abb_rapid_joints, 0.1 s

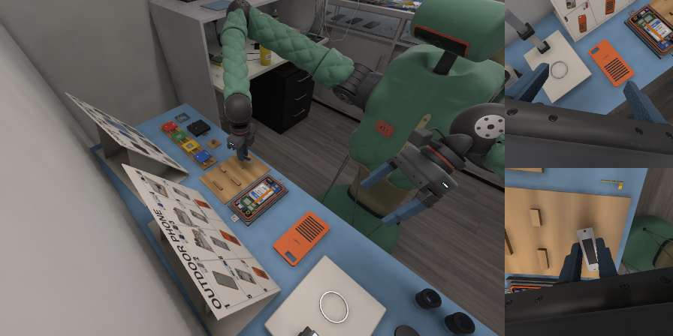R joints -39 117 40 129 105 -76 124, 575 -342 870, 0 0 -100, -94 -35 1, 21. L joints 103 53 -69 142 -100 85 -139, 553 113 1067, 62 -27 -73, -65 -70 -30, 110. Torso joints 459. Base. Camera 914 155 1483, -40 -52 -75, -77 64 -4
T_ROB_R: MoveAbsJ [-38.8,116.5,40.0,129.4,104.6,-76.0,124.5], vmax, fine, tool0;
T_ROB_R: g_MoveTo 21.4;
T_ROB_L: MoveAbsJ [102.9,53.4,-69.5,141.9,-100.5,85.4,-139.2], vmax, fine, tool0;
T_ROB_L: g_MoveTo 110.0;
Set_torso [459.5];
Set_base [0.0,0.0,0.0];

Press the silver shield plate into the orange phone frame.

T_ROB_R: MoveAbsJ [-39.5,119.1,41.1,128.5,105.9,-74.8,127.3], vmax, fine, tool0;
T_ROB_R: g_MoveTo 19.1;
